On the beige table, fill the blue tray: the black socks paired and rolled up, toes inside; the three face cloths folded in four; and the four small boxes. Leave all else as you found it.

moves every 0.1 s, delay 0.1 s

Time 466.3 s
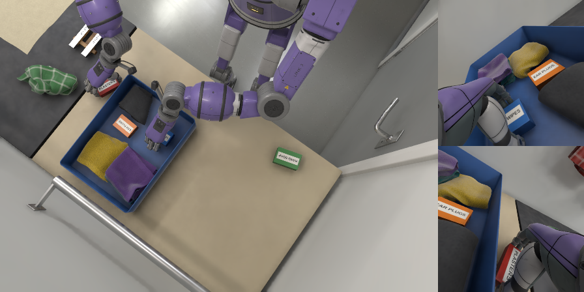C582 R400820349500600500415500447075t515504624i521594625m504595625r488594621e403727421 L446819306500600500559500581066t515494624i521413625m504413625r487413622e537770322

R500465500 L500468500
R500457500 L500460499
R501455500500499500500 L502459498499501500500e498484487
R502456499500497500500 L504460496
R507464496501492500500 L507469493499501501500
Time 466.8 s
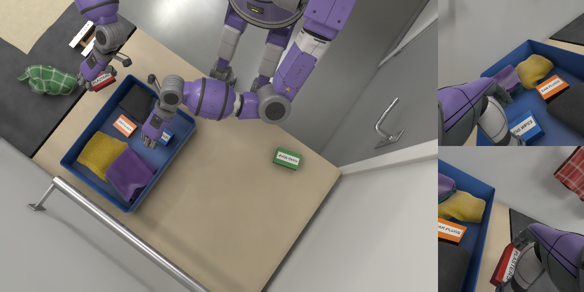C582 R400802349500600499415500447075t515504624i521594626m504595625r488594621e404723430 L446802306499600500559501581066t515494624i521413625m504413625r487413622e536765317

R511477493501487500500 L509480491498502501500
R514488492500484500500 L510488490498502501500
R514495492500483500500 L509493491498502501500
R514499492500483500500 L509495491498502502500
R514499492500483500500 L509496490498502502500
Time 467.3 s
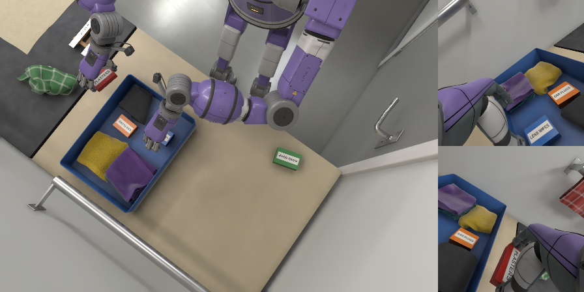C582 R406790346500600500430500428075t515504624i521594626m504595625r488594621e406722435 L451791302497600496562505579066t515494624i521413625m504413625r487413622e541762312

R515499491500483500500 L511498489498502502500
R515499491500483500500 L511498490498502502500
R514499492500483500500t499509500 L511498490498502502500
R514499492499483500500 L511498489498502502500
R514499492499483499500 L510498489498502502500
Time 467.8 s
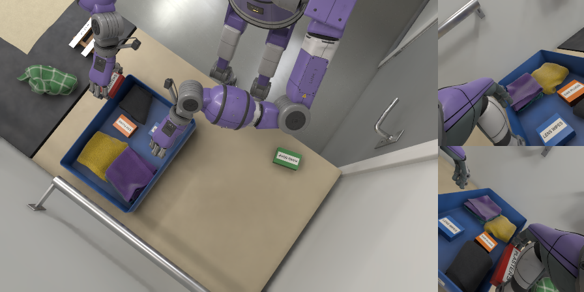C582 R414790341499600500457500410075t515504624i521594626m504595625r488594621e405722434 L456790296493599492564510576066t515494624i521413625m504413625r487413622e549762309

R514499492500483499500 L510498489498502502500
R514499492500483500500 L510498489497502502500e516497494
R515499491500483500500 L509499489497503502500
R516499491500483500500 L508499490498503502500
R516499491500483500500 L507500490498502503500
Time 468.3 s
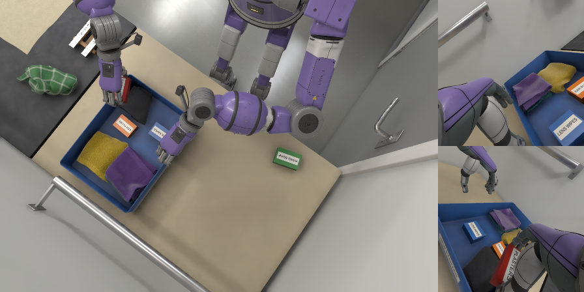C582 R422789337500600500487500401075t515504624i521594626m504595625r488594621e405722431 L461789290489599488567516572066t515494624i521413625m504413625r487413622e557762307

R517501491500483500500 L507500490497502503500
R518502491500483500500e496496484 L506500490497502502500
R519502491500483500500 L505501490498503502500
R519501491500484500500 L504501491498503503500
R520503491500483499500 L505501491497502503500
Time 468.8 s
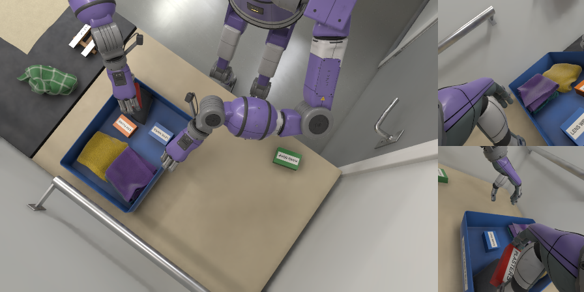C582 R431789332500600500520500402075t515504624i521594626m504595625r488594621e403721424 L464789284484597484570522568066t515494624i521413625m504413625r487413622e564762306

R519502490500483500500 L504501491497503503500
R519502491500483500500 L504502491498503503500
R519502491500483500500 L503502491498502503500
R519502491500483500500 L503502491497502503500
R519502490500483500500 L503502490497503503500
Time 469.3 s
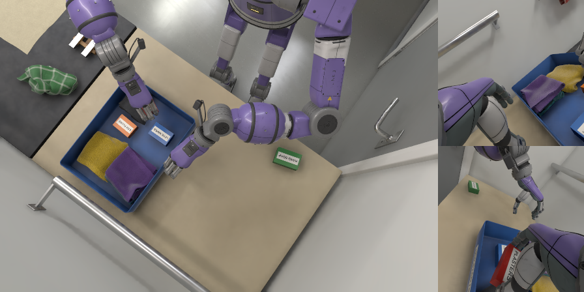C582 R442791327500600500550500413075t515504624i521594626m504595625r488594621e402720413 L466789279478596481571529564066t515494624i521413625m504413625r487413622e570762306

R520502490500483500500 L504502490497503503500
R520503490500483500500 L504502490497503503500
R518509491500483500500 L503502490497503504500
R517517492500484500500e504506474 L504503489497503504500
R511530495500490500500e504509479 L504504491498503503500
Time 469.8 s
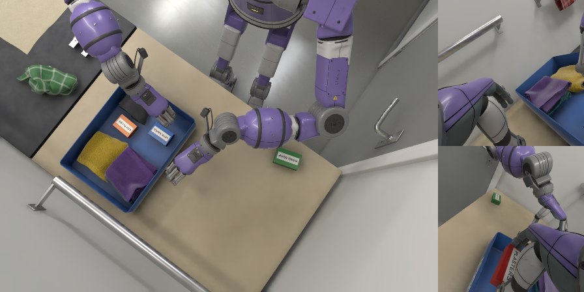C582 R452793322500600500575500434075t515504624i521594626m504595625r488594621e402722399 L468790274471593477573537558066t515494624i521413625m504413625r487413622e575763307

R505538497500496500500 L504505492498503503500
R501535500500499500500 L503504495
R500522500 L502502497499501501500
R500511500
Rt501509500i499494500m499498500r501498500
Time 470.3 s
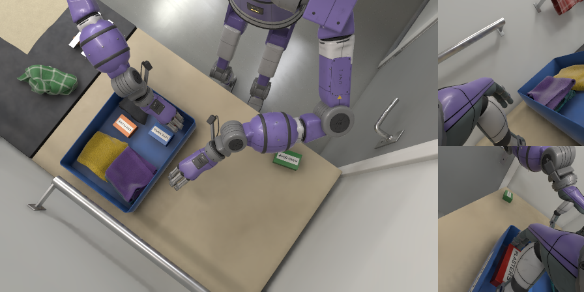C582 R455809320500600500581500441075t515504624i521594626m504595625r488594621e404728391 L469792270466591475573542553066t515494624i521413625m504413625r487413622e578763307

hold
hold
R499503500
R499508500
R500512499
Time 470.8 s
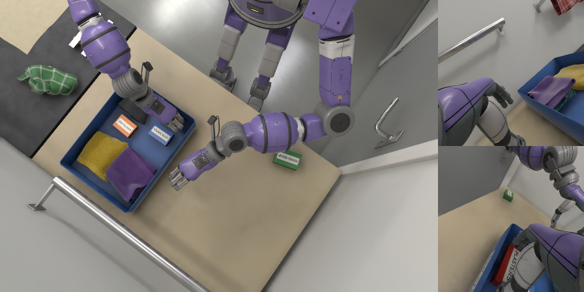C582 R455810320500600500581500441075t515504624i520594625m503594625r488594621e405729391 L470792270466591475573542553066t515494624i521413625m504413625r487413622e578763308

R500514499
R499514499
R499514499
R500511499
R500508500
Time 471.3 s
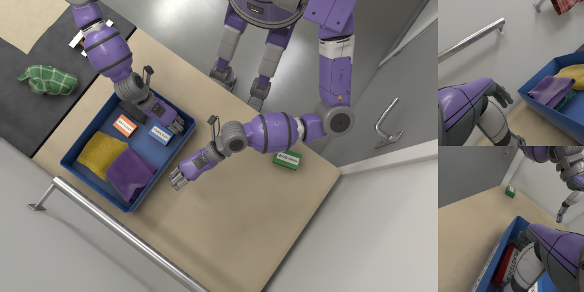C582 R455817320500600500581500441075t515504624i520594625m503594625r488594621e406733389 L470792270466591475573542553066t515494624i521413625m504413625r487413622e578763308

R500504500
hold
Rt499510500m501498500r500498500
hold
Rt499507500i500496501
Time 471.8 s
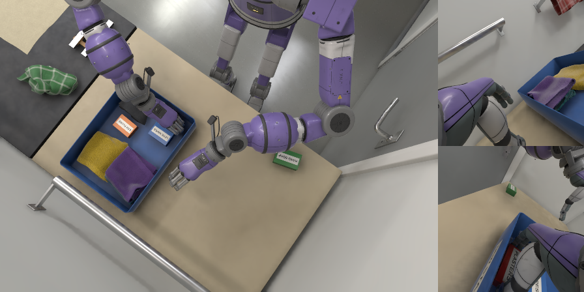C582 R455820320500600500581500441075t515504624i520594625m504594625r488594621e406734389 L470792270466591475573542553066t515494624i521413625m504413625r487413622e578763308

Rt500502500i500499500m500499500r500499500
Rt501499500i500501500m499501500r500501500
Ri500501500m499502500r500502500
Rt500499500i500502500m500503500r500503500
Rt500498500i500502500m500503500r500503500
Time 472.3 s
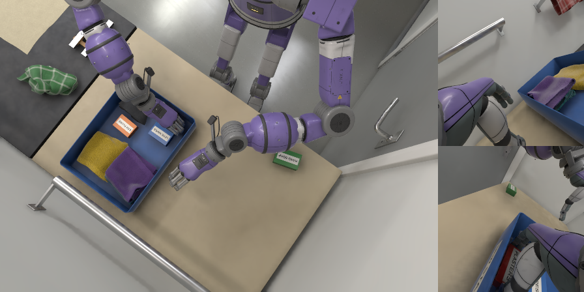C582 R455820320500600500581500441079t516502624i521596625m503596625r488595621e406734389 L470792270466591475573542553066t515494624i521413625m504413625r487413622e578763308

Rt500493500i500505500m500505500r500505500
Rt500490500i500506500m500507500r500507500
Rt500493500i500503500m500504500r500504500
Rm501501500
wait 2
R500491500m500499500r499500500e499493500
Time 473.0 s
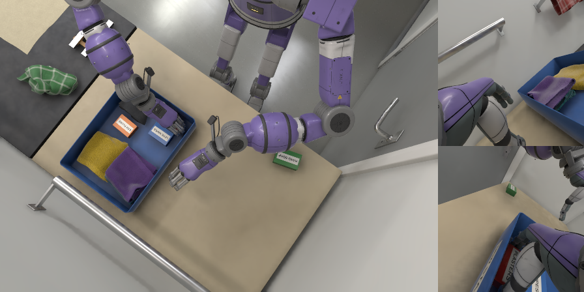C582 R455820320500600500581500441094t515492624i521601625m504602625r488602621e406734389 L470792270466591475573542553066t515494624i521413625m504413625r487413622e578763308

R499482500t500503500i500497500m500497500r499497500e497488503
R496474499t500505501i500497501m500499500e496486506
R492473499t500510501i500495501m500498500
R482478495t499500500i500499500m500498500
R473489493
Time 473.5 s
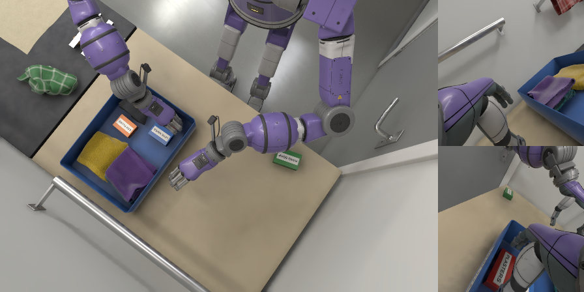C582 R453810319500600500581500441087t516497625i521598626m504600625r487599621e404729391 L470792270466591475573542553066t515494624i521413625m504413625r487413622e578763308

R468495491
R467497492
R466498494
R467500495
R467502496e501501498
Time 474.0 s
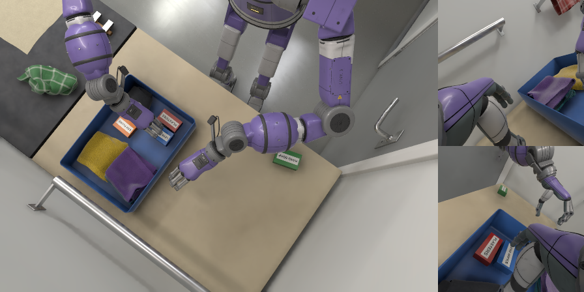C582 R436806315500600500581500441088t515495624i521598625m504598625r487599621e404729394 L470792270466591475573542553066t515494624i521413625m504413625r487413622e578763308

R466503497e501501497
R467506497
R471512498
R481521499
R492528499
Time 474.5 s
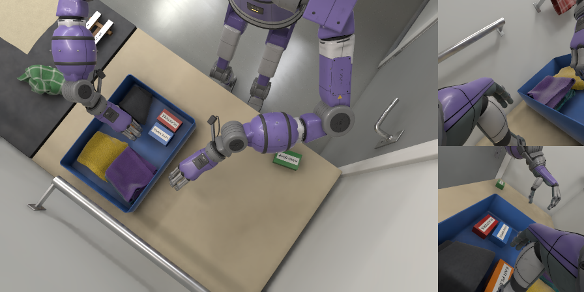C582 R419809314500600500581500441088t515495624i521598625m504598625r487599621e405732392 L470792270466591475573542553066t515494624i521413625m504413625r487413622e578763308

R498525500
R499517500
R499508500
hold
hold
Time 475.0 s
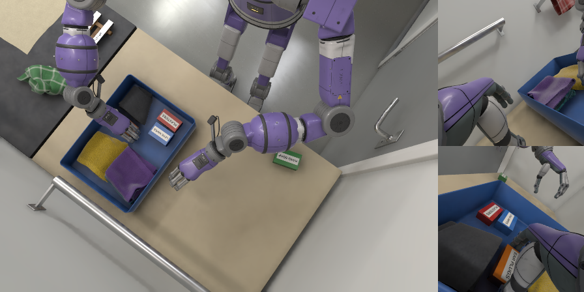C582 R417819314500600500581500441088t515495624i521598625m504598625r487599621e407738389 L470792270466591475573542553066t515494624i521413625m504413625r487413622e578763308

hold
Rt500505500i500495500m500495500r500494500
hold
Rt500505500i500495500m500495500r500494500
Rt500504500i500495500m500495500r500494500
Rt500505500i500495500m500495500r500494500
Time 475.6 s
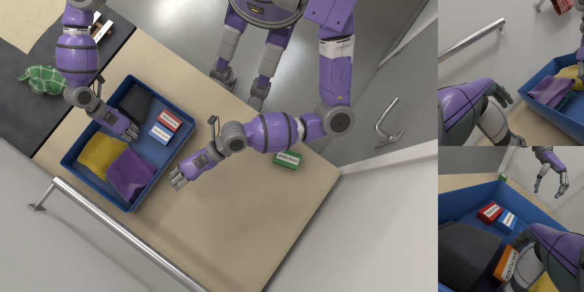C582 R417819314500600500581500441077t515501624i521592625m504593625r487593621e407738389 L470792270466591475573542553066t515494624i521413625m504413625r487413622e578763308

Ri500495500m500495500r500494500
Rt500504500i501495500m500495500r500495500
Rt500504500i501495500m500495500r500495500
Rt500499500i500501500m500495500r500495500
Rm500499500r501500500
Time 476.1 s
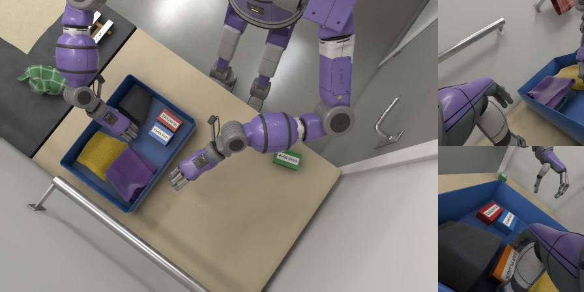C582 R417819314500600500581500441067t515504624i521586625m504586625r487585621e407738389 L470792270466591475573542553066t515494624i521413625m504413625r487413622e578763308

Rt500506500i500498500r501500500
Rt500512500i500494500
Rm500499500r500499500
Ri500494500m500497500
Rm500496500
Rr500498500
hold
R501496500
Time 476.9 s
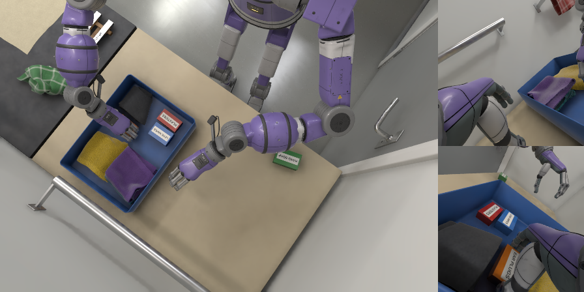C582 R417819314500600500581500441066t515505624i521586625m504586625r488585621e407738389 L470792270466591475573542553066t515494624i521413625m504413625r487413622e578763308

R501490499
R503484497e497489500
R507480494
R512483490
R516491487
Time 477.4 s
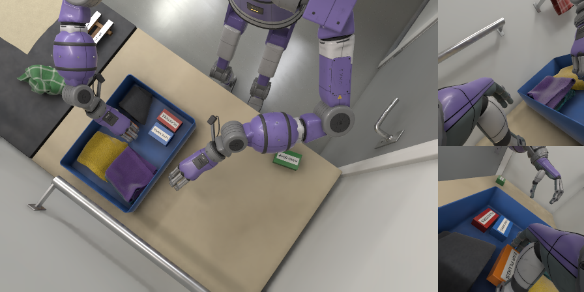C582 R419812312500600500581500441066t515505624i521586625m504585625r488585621e406734389 L470792270466591475573542553066t515494624i521413625m504413625r487413622e578763308

R520497483
R521499482
R521499483
R521500483e506499483
R521501483e507499482
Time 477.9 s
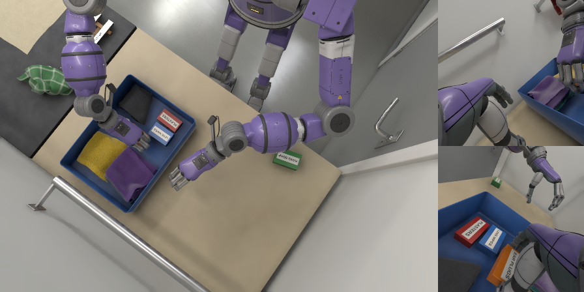C582 R430811303500600500581500441066t515505624i521586625m504585625r488585621e408734383 L470792270466591475573542553066t515494624i521413625m504413625r487413622e578763308

R520503483e508501482
R517508486
R511517491
R506520495
R502516498
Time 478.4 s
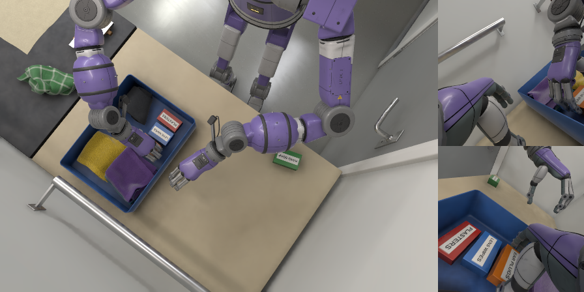C582 R438816296500600500581500441066t515505624i521586625m504585625r488585621e412736374 L470792270466591475573542553066t515494624i521413625m504413625r487413622e578763308

R501510499
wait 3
R499500500t499507500i500496500m500498499
Rt500502500i500499500m500499500r500499500
Rt500499500i500501500m500501500r500501500
Rt500499500i500502500m500502500r500502500
Rt500499500i500502500m500502500r500503500
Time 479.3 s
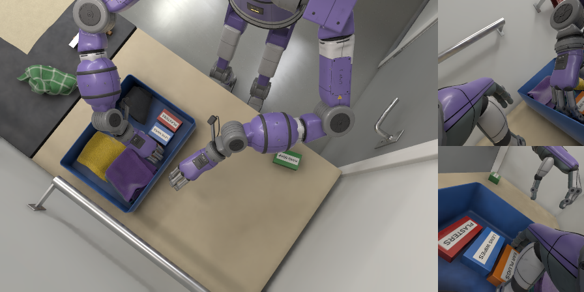C582 R439819295500600500581500441069t515503624i521587625m504586625r488586621e414739373 L470792270466591475573542553066t515494624i521413625m504413625r487413622e578763308

Rt500498500i500503500m500503500r500503500
Rt500495500i500506500m500507500r500507500
Rt500494500i500507500m500508500r500509500
Rt500496500
hold
hold
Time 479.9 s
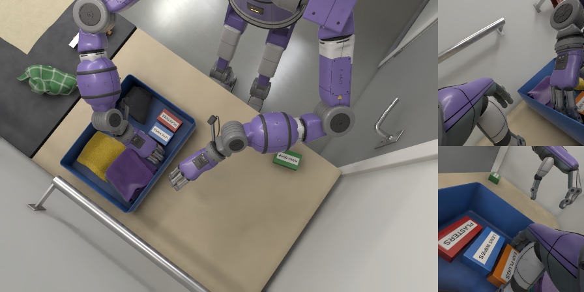C582 R439819295500600500581500441083t515497624i521595625m504596625r488596621e414739373 L470792270466591475573542553066t515494624i521413625m504413625r487413622e578763308

hold
R500490500
R500479500
R500469500e493480505
R499465501500502500500t500504500i500497500m500497500r500497500e492477507
R495469502499507499500t500509500i500492500m500492500r500491500e490481513
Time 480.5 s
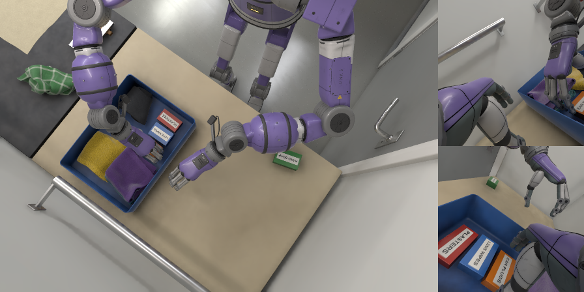C582 R439809295500600500580500441083t515497624i521595625m504596625r488596621e412734374 L470792270466591475573542553066t515494624i521413625m504413625r487413622e578763308

R490477504499512498500t500513500i500488500m500488500r500488500e490485517
R487486504499515498500t500513500i500488500m500488500r500488500
R486492504498516499500t500503500i500499500m500499500r500495500
R487498505498516499500t500507500i500497500m500499500r500495500
R487496504498517499500t500503500i500497500m500496500
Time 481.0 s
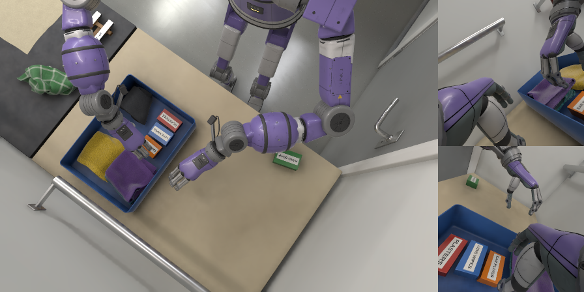C582 R433801297501600497564497423058t515511624i521584626m504584625r488583621e407727383 L470792270466591475573542553066t515494624i521413625m504413625r487413622e578763308

R486496504498517499500t500502500i500497500m500497500
R486497504498517499500t500506500i500495500m500496500
R486497504498517499500t499500500i500499500m500499500e496487511
R487496505498517499500t500504500i500497500m500498500e497486509
R487496505498517498500t500498500i500501500e497491511
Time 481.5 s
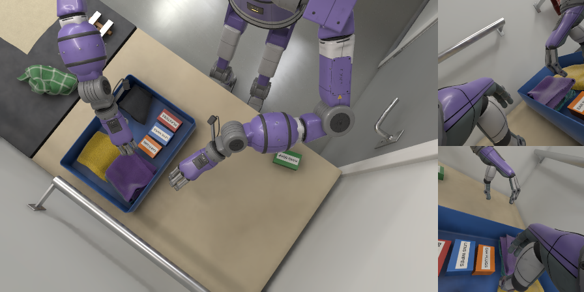C582 R425799299501600493536493407048t515516624i521579626m504580625r488580621e404721390 L470792270466591475573542553066t515494624i521413625m504413625r487413622e578763308

R488497504498516498500t500502500i500497500m500497500r500497500e497497513
R488500504498516499500i500498500m500499500r500496500
R488501502497517500500t500506499i500496499m500498499
R489503502496517501500t500501500i500499500m500499500
R489505502496517501500t500504500i500497500m500498500
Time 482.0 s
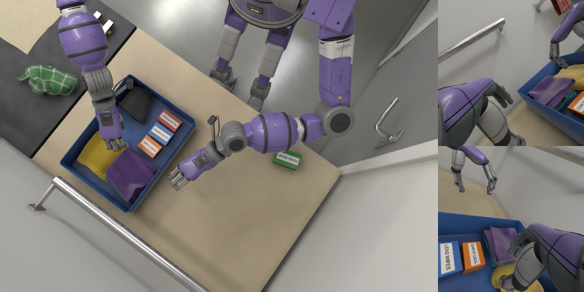C582 R419798301500599487506488401042t515519624i521575625m504577625r488576622e403720396 L470792270466591475573542553066t515494624i521413625m504413625r487413622e578763307

R488504501496516501500t500499500i500500501
R489504501496516501500t500502500i500498500
R489505501496517501500t500498500i500501500m500499500
R489505501496516501500
R489505501495516501500
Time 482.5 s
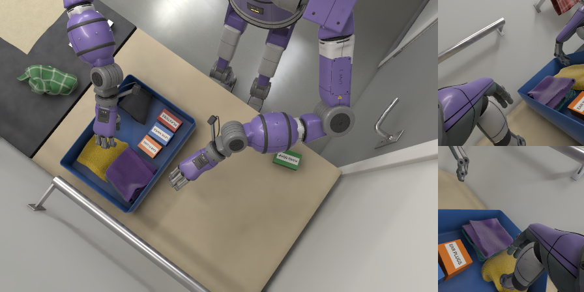C582 R413800302494598482479481404040t515520624i521574625m504576625r488576622e403729401 L470792270466591475573542553066t515494624i521413625m504413625r487413622e578763307

R490505501495516501500
R490505501496517501500
R490506501496516501500
R491514501497514501500e503510492
R493523501498511501500e504512489
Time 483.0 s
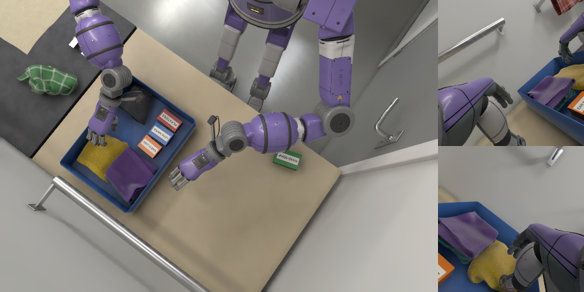C582 R407804302485596477449472418041t515519624i521575625m504575625r488576622e404735401 L470792270466591475573542553066t515494624i521413625m504413625r487413622e578763308

R496523500499506501500e504511492
R499519500
R500516500
R501517500
R500517500
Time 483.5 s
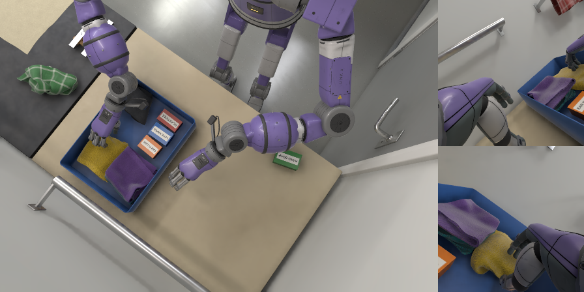C582 R405814302483596477444471423041t515519624i521575625m504575625r488576622e406740397 L470792270466591475573542553066t515494624i521413625m504413625r487413622e578763308

R500516500
R500510500
hold
hold
hold
R499502500i500499500r500495500
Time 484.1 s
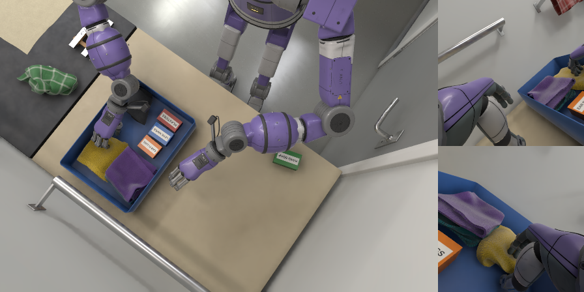C582 R405820302483596476444471423042t515519624i521575626m504575625r488576622e407744395 L470792270466591475573542553066t515494624i521413625m504413625r487413622e578763308

R498502499499500501500t501507499i500495499m500498499r500494500
R498502498497500502500t500502500i500497500m500498500r500498500
R498502498497500502500t500506500i500495500m500493500r500495500
R499502498496500503500t500502501m500491501r500495500
R498502498495500503500t500505500i500493500m500494500
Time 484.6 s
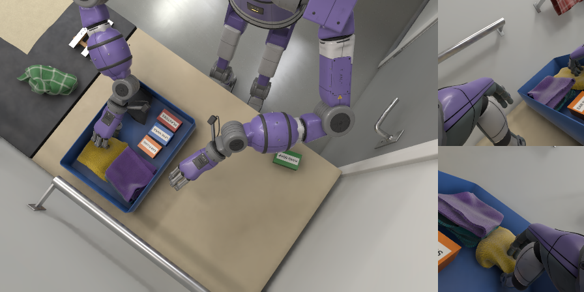C582 R404820301480594473445466424033t515523624i521571625m504571625r488570622e407745396 L470792270466591475573542553066t515494624i521413625m504413625r487413622e578763308

R499503498495500503500t500508500i500495500m500495500r500495500
R498504498495500504500t500506500i500493500m500494500r500495500
R499503498t500509500r500495500
R499502497t500503500i500495500m500495500r500495500
R499501498t500503500i500494499m500494499r500495500
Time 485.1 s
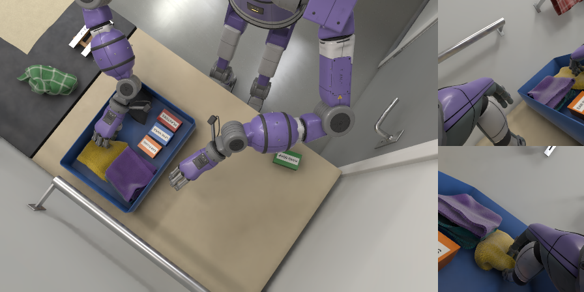C582 R404820300475591466447458426017t515532624i521564626m504563626r488563622e408748396 L470792270466591475573542553066t515494624i521413625m504413625r487413622e578763308

R499500499t500504500i500494500m500494500r500495500
Ri500494500m500494500r500494500
Rt500506500i500494500m500494500r500494500
Rt501507499i500492499m500493499r500494499
Rt501508499i499491499m500492499r500493499
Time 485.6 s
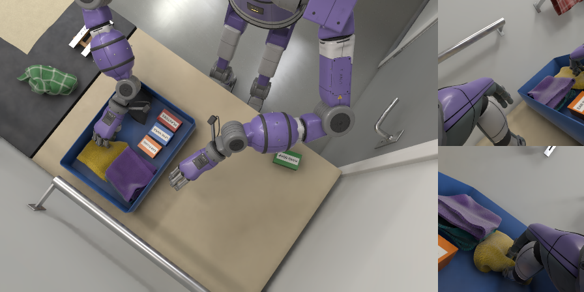C582 R403820300475591466447458426011t514532625i522559627m504558627r488557623e408748396 L470792270466591475573542553066t515494624i521413625m504413625r487413622e578763308

Rt501503499i499493499m500494498r500493499
Rt502517495i499489496m500493497r500493499
Rt503529489i499483493m500490495r500493499
Rt505537484i498479490m501488494
Rr502493497
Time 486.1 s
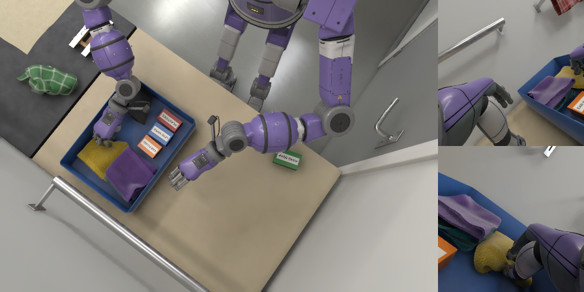C582 R403819299475591466447457426003t514537625i522554626m504555627r487551623e408748396 L470792270466591475573542553066t515494624i521413625m504413625r487413622e578763308

Rm501488494r502492496
hold
Rr501495497
Rr501495498
hold
R501502500r501496498
R501499500501500498500r501495498e499495498
R501497500
R501495500502500498500
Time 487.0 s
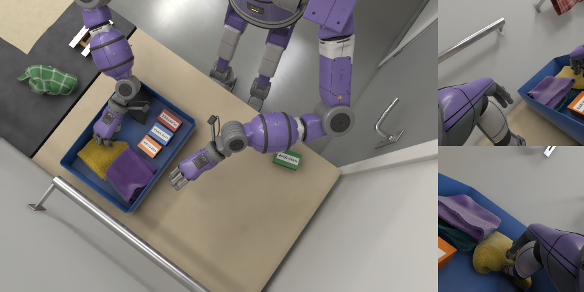C582 R403819300475591466447458426001t515538625i523554626m504554627r487548622e408747396 L470792270466591475573542553066t515494624i521413625m504413625r487413622e578763308

R501495500502500498500
R501493500502500498500
R501494500
hold
hold
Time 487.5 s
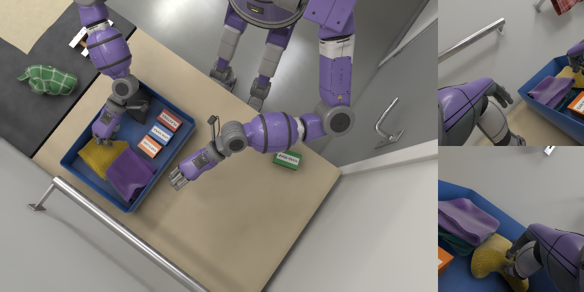C582 R403816300478593469446462425000t515538625i523554626m504554626r488545621e407744396 L470792270466591475573542553066t515494624i521413625m504413625r487413622e578763308

hold
R500504500502500499500
R500507500504500498500
R501505501504500497500t503523490i497488494m500494496r500504500
R501500502504500497500t501511496i497495497m500498497r499508501
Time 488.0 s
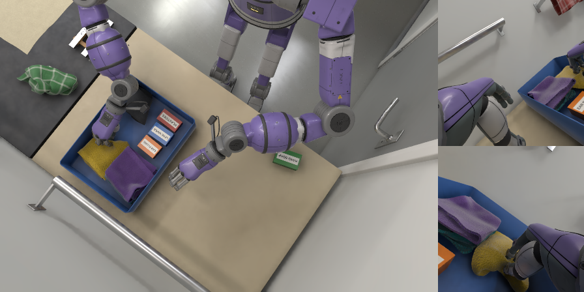C582 R404818300480594472445466424000t515538625i523554626m504554626r488544620e407744395 L470792270466591475573542553066t515494624i521413625m504413625r487413622e578763308

R500496502505500497500t500496500i499507500m500507499r499514501
R500493501505500496500t501499500i498501499m501502499r500509501
R500486499505500496500t501493500i499506499m501507499r500509500
R498482497506500496500t501496500i499502499m500502500r500504500
R495485493506500496500t500490499i499509499m500507500r500508500
